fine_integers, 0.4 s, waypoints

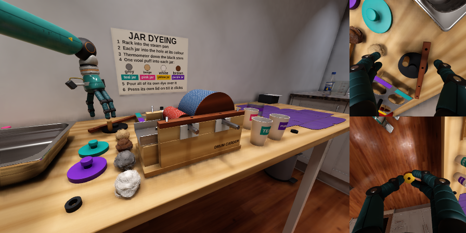R 461 -207 1064, 2 2 -100, 77 64 2, 13, tips 0 -15 144, 12 16 146, -12 14 146. L 486 520 946, -1 -12 -99, 7 99 -12, 113, tips 0 66 146, 12 -65 146, -12 -65 147. Base. Head 27 17. Camera 192 42 1083, 85 43 -30, 45 -89 0
46102,-20733,106376,13349,28331,362,1276,0,-1485,14438,1152,1628,14601,-1151,1375,14583,48561,51956,94592,-1081,-31320,1873,11342,0,6582,14553,1152,-6473,14640,-1152,-6468,14658,0,0,0,4663,3003

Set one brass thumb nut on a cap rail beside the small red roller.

46095,-20714,106462,13345,28333,361,3,0,215,13638,1151,-172,13801,-1152,106,14050,48032,56481,93673,-1025,-31334,1833,11354,0,6647,14597,1152,-6541,14706,-1151,-6535,14724,-9,18,3,4657,3003
